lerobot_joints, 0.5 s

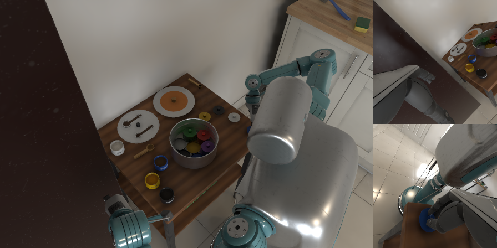R joints 36 90 -50 123 113 -73 -104, 273 -342 30, 0 -1 -100, -60 80 0, 6, tips 15 36 124, 24 57 125, 6 57 125. L joints 73 96 -20 126 107 -84 17, 387 360 338, 0 0 -100, -94 34 0, 96, tips 15 12 123, 21 -106 124, 4 -106 125. Torso joints 205. Base. Camera 103 508 1116, 32 -52 -79, -85 -53 0
{"right_j1.pos": 36.4, "right_j2.pos": 89.6, "right_j3.pos": -50.4, "right_j4.pos": 122.7, "right_j5.pos": 113.1, "right_j6.pos": -73.4, "right_j7.pos": -104.4, "right_grip.pos": 6, "right_thumb_x.pos": 15.3, "right_thumb_y.pos": 35.6, "right_thumb_z.pos": 124.1, "right_index_x.pos": 24.5, "right_index_y.pos": 56.6, "right_index_z.pos": 125.3, "right_middle_x.pos": 6.3, "right_middle_y.pos": 56.8, "right_middle_z.pos": 125.0, "left_j1.pos": 72.8, "left_j2.pos": 95.7, "left_j3.pos": -20.5, "left_j4.pos": 126.2, "left_j5.pos": 106.5, "left_j6.pos": -83.9, "left_j7.pos": 17.3, "left_grip.pos": 100, "left_thumb_x.pos": 15.2, "left_thumb_y.pos": 12.0, "left_thumb_z.pos": 123.1, "left_index_x.pos": 21.2, "left_index_y.pos": -105.7, "left_index_z.pos": 124.2, "left_middle_x.pos": 4.1, "left_middle_y.pos": -106.2, "left_middle_z.pos": 125.3, "t1.pos": 205.2, "forward.pos": 0.0, "left.pos": 0.0, "turn_left.pos": 0.0}

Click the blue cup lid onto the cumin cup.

{"right_j1.pos": 45.1, "right_j2.pos": 85.4, "right_j3.pos": -40.5, "right_j4.pos": 128.2, "right_j5.pos": 118.3, "right_j6.pos": -77.7, "right_j7.pos": -79.4, "right_grip.pos": 0, "right_thumb_x.pos": 17.2, "right_thumb_y.pos": 50.5, "right_thumb_z.pos": 119.2, "right_index_x.pos": 22.7, "right_index_y.pos": 48.7, "right_index_z.pos": 122.6, "right_middle_x.pos": 6.2, "right_middle_y.pos": 49.5, "right_middle_z.pos": 122.1, "left_j1.pos": 72.8, "left_j2.pos": 95.6, "left_j3.pos": -20.4, "left_j4.pos": 126.2, "left_j5.pos": 106.5, "left_j6.pos": -84.0, "left_j7.pos": 17.4, "left_grip.pos": 100, "left_thumb_x.pos": 15.2, "left_thumb_y.pos": 12.0, "left_thumb_z.pos": 123.1, "left_index_x.pos": 21.2, "left_index_y.pos": -105.7, "left_index_z.pos": 124.2, "left_middle_x.pos": 4.1, "left_middle_y.pos": -106.2, "left_middle_z.pos": 125.3, "t1.pos": 205.3, "forward.pos": 0.0, "left.pos": 0.0, "turn_left.pos": 0.0}
